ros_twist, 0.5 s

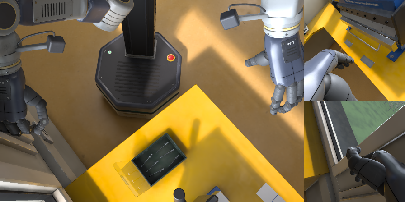R 578 -125 334, 0 0 -100, 100 0 0, 0, tips 52 88 74, 21 73 125, 4 66 125, -13 68 121, -28 80 109. L 472 359 360, 2 -1 -100, -88 -48 -2, 96, tips 15 12 123, 21 -106 124, 4 -106 125, -13 -107 122, -28 -104 102. Camera 725 145 943, -32 -3 -95, -10 100 0

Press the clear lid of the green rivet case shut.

right_twist: {linear: {x: 0.002, y: 0.013, z: -0.032}, angular: {x: 0.08, y: -0.19, z: 0.13}}
right_gripper: {position: 0.000}
right_thumb: {thumb_x: 0.002, thumb_y: 0.003, thumb_z: -0.005}
right_index: {index_x: 0.000, index_y: 0.000, index_z: 0.000}
right_middle: {middle_x: 0.000, middle_y: 0.000, middle_z: 0.000}
right_ring: {ring_x: 0.000, ring_y: 0.000, ring_z: 0.000}
right_little: {little_x: 0.000, little_y: 0.000, little_z: 0.000}
left_twist: {linear: {x: 0.000, y: 0.000, z: 0.000}, angular: {x: 0.00, y: 0.00, z: 0.00}}
left_gripper: {position: 0.096}
left_thumb: {thumb_x: 0.000, thumb_y: 0.000, thumb_z: 0.000}
left_index: {index_x: 0.000, index_y: 0.000, index_z: 0.000}
left_middle: {middle_x: 0.000, middle_y: 0.000, middle_z: 0.000}
left_ring: {ring_x: 0.000, ring_y: 0.000, ring_z: 0.000}
left_little: {little_x: 0.000, little_y: 0.000, little_z: 0.000}
